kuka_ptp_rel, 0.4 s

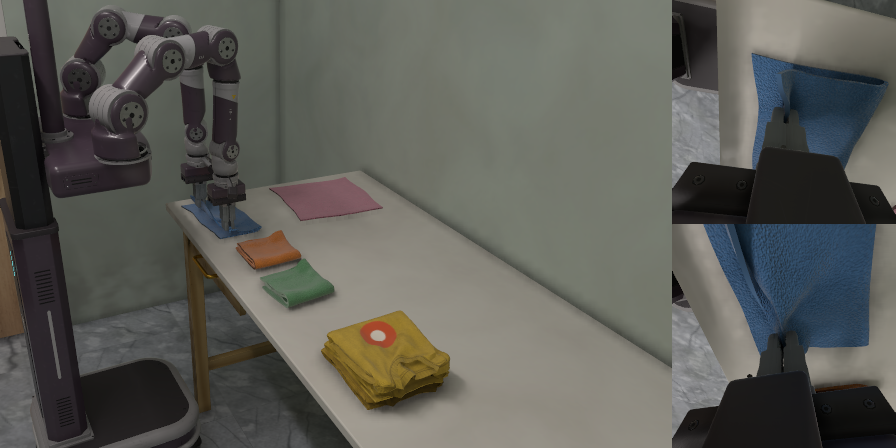R joints -17 49 25 110 0 -5 -74, 347 -104 812, 0 0 -100, 100 0 0, 7. L joints -22 33 52 92 1 2 110, 333 81 811, 0 0 -100, 100 0 0, 3. Torso joints 771. Base. Camera -296 -1791 1648, 46 78 -42, 87 -50 3

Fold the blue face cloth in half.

R: PTP_REL {A1 -0.23, A2 0.28, A3 -0.96, A4 1.44, A5 -0.06, A6 -0.77, A7 0.29}
R: GRIP(7.6)
L: PTP_REL {A1 -0.09, A2 -1.90, A3 2.53, A4 -0.92, A5 0.23, A6 0.27, A7 -0.13}
L: GRIP(18.2)
SET_torso({t1 -0.9})
